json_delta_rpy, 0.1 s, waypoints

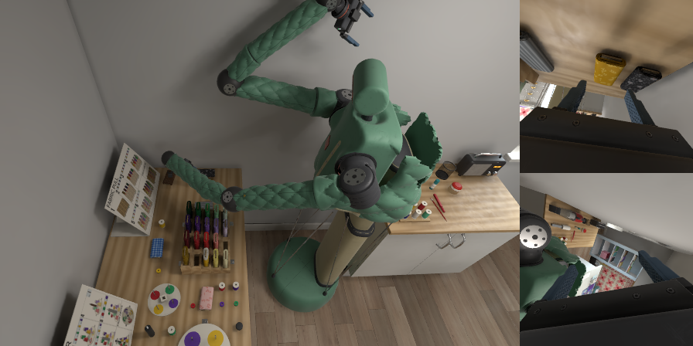R 113 -291 965, -82 -23 -52, -30 -60 74, 110. L 787 -161 72, -66 -12 -74, 18 -98 0, 70. Base. Camera 485 950 1462, -3 -65 -76, -99 -7 10

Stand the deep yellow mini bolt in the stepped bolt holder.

{"right": {"position": {"x": 0.6, "y": -1.2, "z": -0.3}, "rotation": {"roll": 0.0, "pitch": 0.1, "yaw": 0.3}}, "left": {"position": {"x": 0.0, "y": 0.2, "z": -7.7}, "rotation": {"roll": 0.1, "pitch": 0.0, "yaw": 0.0}}}
